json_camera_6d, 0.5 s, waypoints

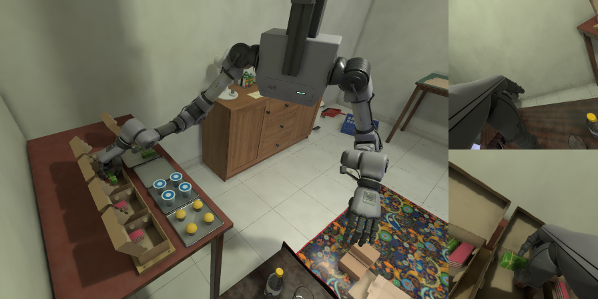R -478 104 961, -15 84 51, -88 12 -46, 11, tips 14 29 124, 22 65 125, 5 43 68, -12 41 60, -27 39 55. L 408 253 746, -12 88 45, 41 -37 83, 96, tips 15 12 123, 26 -105 124, 5 -106 125, -16 -106 122, -40 -102 103. Base. Camera 1583, 5 -80 -59
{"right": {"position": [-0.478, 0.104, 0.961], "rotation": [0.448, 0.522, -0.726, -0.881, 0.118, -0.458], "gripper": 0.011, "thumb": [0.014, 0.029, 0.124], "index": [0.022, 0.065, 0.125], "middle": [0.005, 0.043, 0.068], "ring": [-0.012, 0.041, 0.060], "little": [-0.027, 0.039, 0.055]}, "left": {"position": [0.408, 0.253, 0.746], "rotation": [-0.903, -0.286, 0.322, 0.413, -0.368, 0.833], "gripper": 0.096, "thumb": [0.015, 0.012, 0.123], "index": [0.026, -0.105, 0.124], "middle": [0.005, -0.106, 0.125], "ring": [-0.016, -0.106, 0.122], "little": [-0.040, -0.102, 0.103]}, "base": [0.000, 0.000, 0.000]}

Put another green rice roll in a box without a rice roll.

{"right": {"position": [-0.481, 0.138, 0.986], "rotation": [0.455, 0.520, -0.723, -0.877, 0.122, -0.464], "gripper": 0.000, "thumb": [0.015, 0.032, 0.124], "index": [0.022, 0.062, 0.124], "middle": [0.005, 0.043, 0.069], "ring": [-0.011, 0.041, 0.061], "little": [-0.027, 0.039, 0.055]}, "left": {"position": [0.408, 0.253, 0.746], "rotation": [-0.903, -0.286, 0.322, 0.414, -0.368, 0.833], "gripper": 0.096, "thumb": [0.015, 0.012, 0.123], "index": [0.026, -0.105, 0.124], "middle": [0.005, -0.106, 0.125], "ring": [-0.016, -0.106, 0.122], "little": [-0.040, -0.102, 0.103]}, "base": [0.000, 0.000, 0.000]}
